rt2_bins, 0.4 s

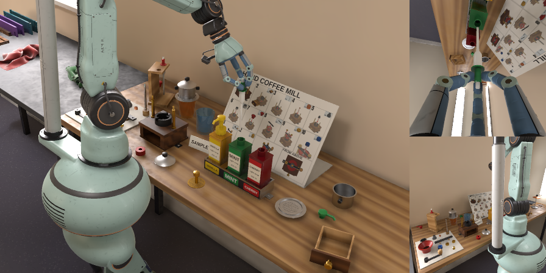R 344 -239 370, 14 -54 -83, 94 -19 28, 11, tips 0 -15 147, 13 8 147, -9 6 146. Base. Camera -754 -1075 1036, 63 57 -53, 68 -73 3

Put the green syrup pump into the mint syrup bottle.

0 128 126 119 127 128 126 239 128 128 128 128 128 128 128 128 128 128 128 128
